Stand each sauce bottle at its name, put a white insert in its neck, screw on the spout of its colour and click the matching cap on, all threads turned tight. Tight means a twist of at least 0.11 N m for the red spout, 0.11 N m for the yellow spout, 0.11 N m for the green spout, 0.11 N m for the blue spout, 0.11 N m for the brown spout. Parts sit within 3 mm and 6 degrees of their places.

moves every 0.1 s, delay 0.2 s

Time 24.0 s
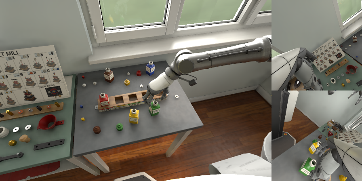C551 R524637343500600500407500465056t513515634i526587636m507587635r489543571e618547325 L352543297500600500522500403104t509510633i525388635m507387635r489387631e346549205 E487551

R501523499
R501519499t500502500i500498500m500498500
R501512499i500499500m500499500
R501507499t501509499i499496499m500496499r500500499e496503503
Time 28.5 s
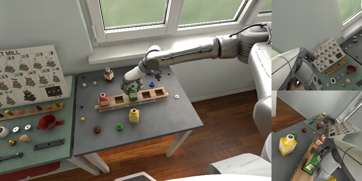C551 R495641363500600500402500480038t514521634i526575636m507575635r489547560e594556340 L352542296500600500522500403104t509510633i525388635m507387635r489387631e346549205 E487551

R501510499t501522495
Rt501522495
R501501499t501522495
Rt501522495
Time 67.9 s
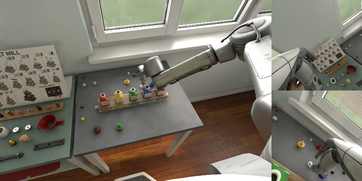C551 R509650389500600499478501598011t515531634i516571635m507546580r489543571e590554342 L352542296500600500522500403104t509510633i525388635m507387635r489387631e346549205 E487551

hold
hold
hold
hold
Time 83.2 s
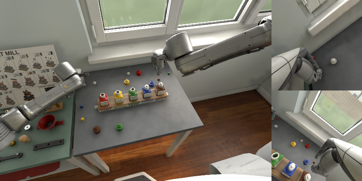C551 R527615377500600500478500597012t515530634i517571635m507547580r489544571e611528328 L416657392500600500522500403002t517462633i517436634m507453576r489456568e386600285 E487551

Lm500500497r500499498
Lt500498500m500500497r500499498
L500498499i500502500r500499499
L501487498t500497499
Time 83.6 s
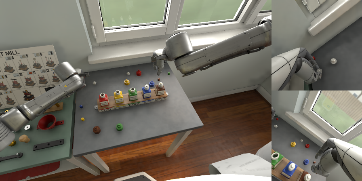C551 R527615377500600500478500597012t515530634i517571635m507547580r489544571e611528328 L416657392500600500522500403002t517462633i517436634m507453573r489456565e386600285 E487551

L504473495t500496499i500503499
L514465486t500496499i501504499
L524465476t500497500
L533471468e495498497
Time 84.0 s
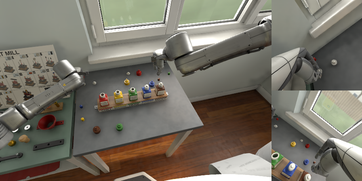C551 R527615377500600500478500597012t515530634i517571635m507547580r489544571e611528328 L417650390500600500522500403001t517461633i517436635m507453571r489455564e383598284 E487551

L537476465t500496499
L538479463t500495499
L538480463
L538480463
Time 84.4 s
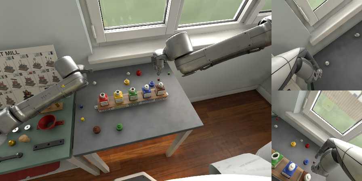C551 R527615377500600500478500597012t515530634i517571635m507547580r489544571e611528328 L431639378500600501523501403001t517461634i518437635m507453571r489455564e382599282 E487551

L539480464e510504506
L539479464e513503509
L537481466e515504510
L529490472i500505499
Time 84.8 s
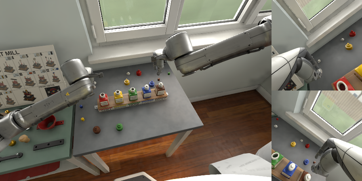C551 R527615377500600500478500597012t515530634i517571635m507547580r489544571e611528328 L446631364500600501523501403000t517461634i518436635m507453571r489455564e385601283 E487551

L520499481
L510503489
hold
hold
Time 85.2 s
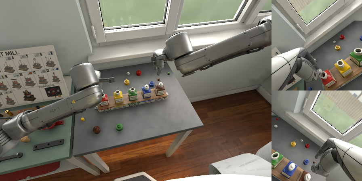C551 R527615377500600500478500597012t515530634i517571635m507547580r489544571e611528328 L457628354500600501522501403000t517461634i517437635m507453571r489455564e389604285 E487551

hold
L498502499
L498506499
L498508499
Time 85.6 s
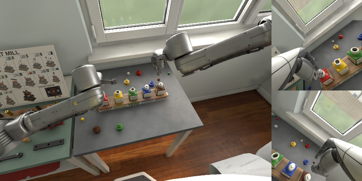C551 R527615377500600500478500597012t515530634i517571635m507547580r489544571e611528328 L457628354500600500522500403000t517461634i517437635m507453571r489455564e389604285 E487551

L498508499
L499508499
L499511498
L500512498
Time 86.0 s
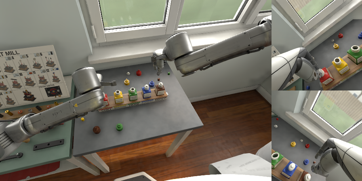C551 R527615377500600500478500597012t515530634i517571635m507547580r489544571e611529328 L456631354500600500522500403000t517461634i517437635m507453571r489455564e389606283 E487551

L499514498
L499515498
L499516498
L499517498
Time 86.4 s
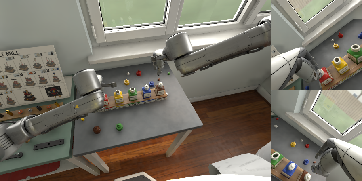C551 R526615377500600500478500597012t515530634i517571635m507547580r489544571e611529329 L456632355500600502522502403000t517462634i517438635m507453571r489455564e389607283 E487551

hold
hold
R514499504 L500512498t500497499i500502499
R528499507 L500507498t500499500i500500501
R536499508 L500503497t500501500i500499500
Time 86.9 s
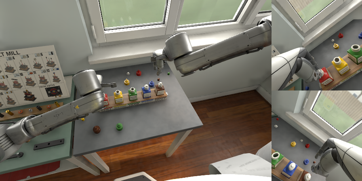C551 R527615378500600500478500597012t515530634i517571635m507547580r489544571e612529329 L456632355500600502523502403001t516462634i517438635m507453571r489455564e389607284 E487551

R533498507e519494482 L499498498e498496503
R521498504 L497489502t500501500i500498500e498491506
L493483508i500501500e497488508
L485492522t499503500i499497500e496488507
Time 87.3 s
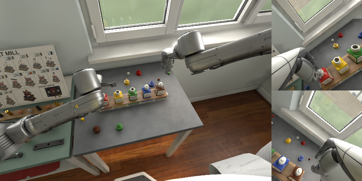C551 R540615380500600500478500598012t515530634i517571635m507547580r489544571e620526320 L456631354500600500522500403003t516463634i517437635m507453571r489455564e389605284 E487551

L478510535t499505500i499495500m500500502r500501502e496491505
L474520543i499494501m500499504r500501505e498493504
L474522544m500499504r500501506e500494505
L473521544m500499504
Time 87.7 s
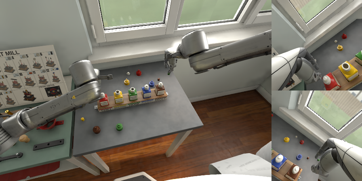C551 R541615380500600500478500597012t515530634i517571635m507547580r489544571e620527320 L450631365500600499522499403008t516467634i517434635m507453572r489456565e387601286 E487551

L473522544i500499500r500500503
L474521543m500500502
L476521541m500500502
L480521531
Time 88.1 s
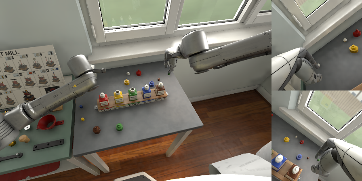C551 R541615380500600500478500597012t515530634i517571635m507547580r489544571e620527320 L439640383500600499522499403012t515468634i516430636m507452577r489456571e390599290 E487551

L487520519
L494513508m499501501
hold
Lm500501501
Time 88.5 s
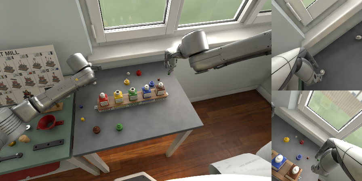C551 R541615380500600500478500597012t515530634i517571635m507547580r489544571e620526319 L433649394500600499522499403012t515469634i516430636m507452578r489456571e393599292 E487551

L500499499
Lm500500501e499494503
Le492481508
Le486468513
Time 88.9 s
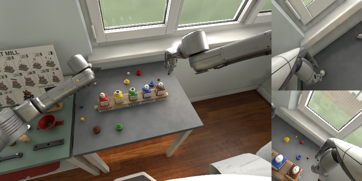C551 R541615380500600500478500597012t515530634i517571635m507547580r489544571e620527320 L432649395500600500522500403011t515469634i517430636m507453580r489456571e393599292 E487551

L499499499e486461515
Le489458516
Le493457517
Le497458517
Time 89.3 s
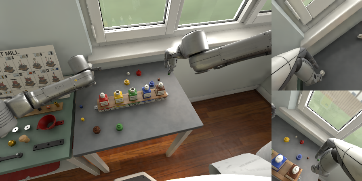C551 R541615380500600500478500597012t515530634i517571635m507547580r489544571e620527320 L433650395499600500522500403011t515469634i517430636m507453580r489456571e387584297 E487551

Le501459516
Le505459516
Le510460518
Le513461517
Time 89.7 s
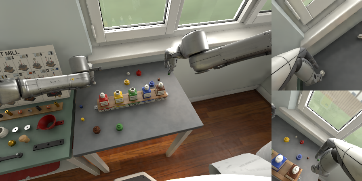C551 R541615380500600500478500597012t515530634i517571635m507547580r489544571e620527320 L432650395500600500522500403011t515469634i517430636m507453580r489456571e386567303 E487551

Le516463516
Le519465515
hold
hold
